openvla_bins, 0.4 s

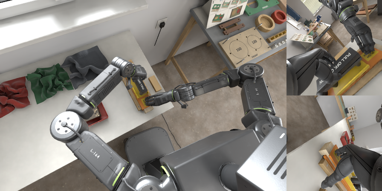R 66 26 858, -35 -8 93, -86 42 -29, 81, tips 12 -10 103, 18 91 103, 3 89 105, -11 90 102, -24 88 86. L -26 -84 796, -18 29 94, -90 33 -27, 28, tips 12 -19 104, 18 -60 105, 3 -59 105, -11 -58 102, -23 -56 92. Base. Camera 866, 15 -27 -95

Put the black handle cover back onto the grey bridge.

128 128 128 128 128 128 255 128 128 128 128 128 128 128 128 128 128 128 128 128 128 128 127 131 135 127 128 129 40 131 118 119 127 135 125 128 133 127 128 129 127 128 129 127 128 128 128
